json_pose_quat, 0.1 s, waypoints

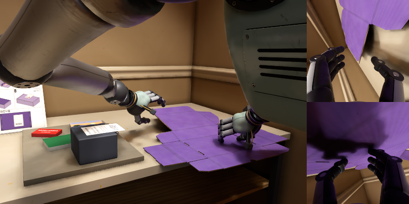R 530 -269 27, 73 -12 -67, 35 91 22, 50, tips 0 -35 145, 23 33 146, 0 33 146, -23 33 146. L 725 -38 96, 46 -78 -44, 7 52 -85, 67, tips 0 43 144, 23 -41 146, 0 -41 146, -23 -42 146. Base. Camera -108 340 321, 89 -41 -20, -41 -91 2
{"right": {"position": [0.530, -0.269, 0.027], "rotation": [0.407, 0.208, 0.889, 0.027], "gripper": 0.050, "thumb": [0.000, -0.035, 0.145], "index": [0.023, 0.033, 0.146], "middle": [0.000, 0.033, 0.146], "ring": [-0.023, 0.033, 0.146]}, "left": {"position": [0.725, -0.038, 0.096], "rotation": [0.223, -0.085, 0.843, -0.482], "gripper": 0.067, "thumb": [0.000, 0.043, 0.144], "index": [0.023, -0.041, 0.146], "middle": [0.000, -0.041, 0.146], "ring": [-0.023, -0.042, 0.146]}, "base": [0.000, 0.000, 0.000]}

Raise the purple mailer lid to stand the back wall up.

{"right": {"position": [0.529, -0.269, 0.013], "rotation": [0.396, 0.205, 0.895, 0.028], "gripper": 0.052, "thumb": [0.000, -0.035, 0.146], "index": [0.023, 0.030, 0.147], "middle": [0.000, 0.033, 0.147], "ring": [-0.023, 0.033, 0.147]}, "left": {"position": [0.739, -0.052, 0.084], "rotation": [0.193, -0.140, 0.845, -0.478], "thumb": [0.000, 0.044, 0.144], "index": [0.023, -0.042, 0.146], "middle": [0.000, -0.042, 0.146]}}
